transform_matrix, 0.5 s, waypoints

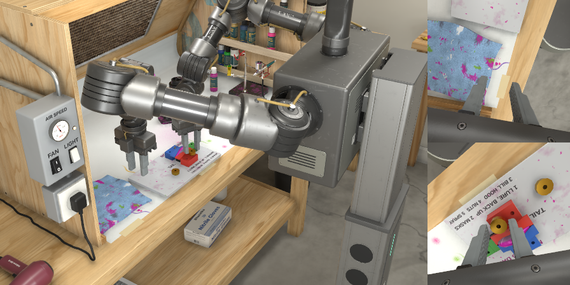R 488 -30 63, 0 0 -100, 47 88 0, 30. L 493 240 145, 0 0 -100, -99 10 0, 35. Base. Camera -316 1232 1025, 42 -73 -53, -87 -49 -1
right matrix: -0.883 0.470 0.002 0.488 0.470 0.883 0.004 -0.030 0.000 0.004 -1.000 0.063; gripper: 0.030
left matrix: -0.105 -0.994 0.001 0.493 -0.994 0.105 -0.003 0.240 0.003 -0.002 -1.000 0.145; gripper: 0.035
base: 0.000 0.000 0.000

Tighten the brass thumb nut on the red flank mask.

right matrix: -0.971 0.239 0.001 0.487 0.239 0.971 0.003 -0.030 -0.001 0.003 -1.000 0.058; gripper: 0.014
